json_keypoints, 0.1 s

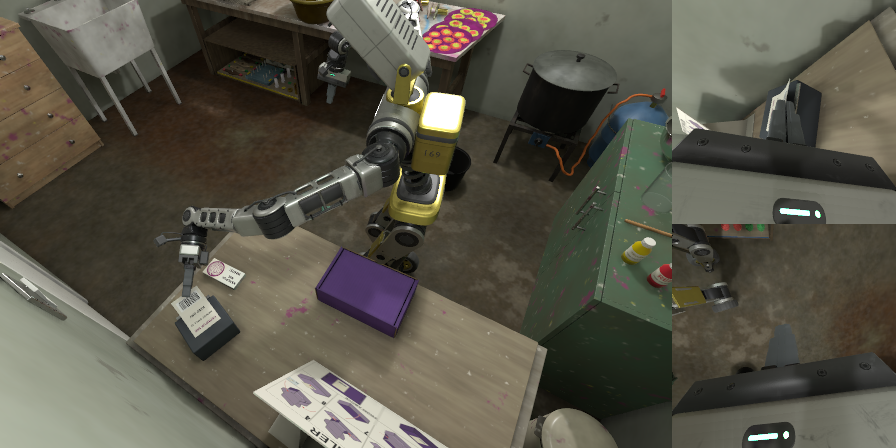R 357 -245 186, 18 17 -97, 98 -4 17, 0. L 476 612 130, -25 90 -36, 40 -24 -88, 0. Base. Camera -72 864 969, 22 -56 -80, -95 -31 -5
{"right": {"points": [335.5, -264.9, 302.0, 346.8, -244.5, 183.8, 366.5, -245.3, 187.3]}, "left": {"points": [506.8, 504.0, 173.4, 480.3, 609.3, 121.3, 472.2, 614.1, 139.1]}, "base": [0.0, 0.0, 0.000]}

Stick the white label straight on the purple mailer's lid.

{"right": {"points": [378.5, -260.2, 312.3, 399.1, -226.9, 198.4, 418.7, -229.5, 203.0]}, "left": {"points": [516.2, 474.9, 219.9, 493.7, 581.2, 168.0, 485.9, 586.3, 185.7]}, "base": [0.1, -0.1, -0.001]}
